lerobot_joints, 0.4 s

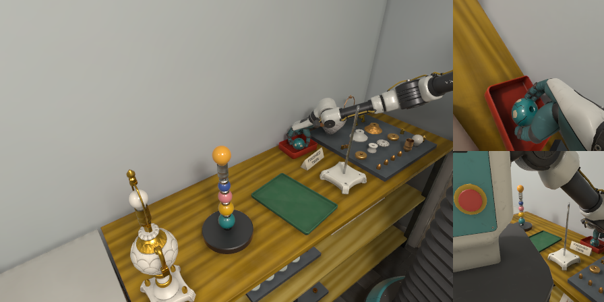R joints -2 52 54 43 -32 24, 321 -718 35, 0 0 -100, 73 -68 0, 55, tips 16 9 124, 24 80 125, 7 79 126, -10 43 56, -22 42 51. Torso joints 443. Base. Camera 950 343 855, -20 -79 -58, -96 29 -6
{"j1.pos": -1.9, "j2.pos": 51.7, "j3.pos": 54.4, "j4.pos": 43.0, "j5.pos": -31.6, "j6.pos": 23.8, "grip.pos": 58, "thumb_x.pos": 15.7, "thumb_y.pos": 9.4, "thumb_z.pos": 124.4, "index_x.pos": 23.9, "index_y.pos": 80.2, "index_z.pos": 125.5, "middle_x.pos": 6.6, "middle_y.pos": 79.3, "middle_z.pos": 125.8, "ring_x.pos": -10.0, "ring_y.pos": 43.4, "ring_z.pos": 55.7, "little_x.pos": -21.6, "little_y.pos": 41.6, "little_z.pos": 51.3, "t1.pos": 442.8, "forward.pos": 0.0, "left.pos": 0.0, "turn_left.pos": 0.0}

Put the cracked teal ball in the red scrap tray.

{"j1.pos": -18.7, "j2.pos": 62.8, "j3.pos": 71.1, "j4.pos": 42.0, "j5.pos": -32.0, "j6.pos": 44.0, "grip.pos": 71, "thumb_x.pos": 14.7, "thumb_y.pos": 5.3, "thumb_z.pos": 124.4, "index_x.pos": 23.9, "index_y.pos": 88.2, "index_z.pos": 125.5, "middle_x.pos": 6.6, "middle_y.pos": 88.1, "middle_z.pos": 124.9, "ring_x.pos": -9.9, "ring_y.pos": 40.8, "ring_z.pos": 63.4, "little_x.pos": -21.6, "little_y.pos": 39.5, "little_z.pos": 56.3, "t1.pos": 442.9, "forward.pos": 0.1, "left.pos": 0.0, "turn_left.pos": 0.0}
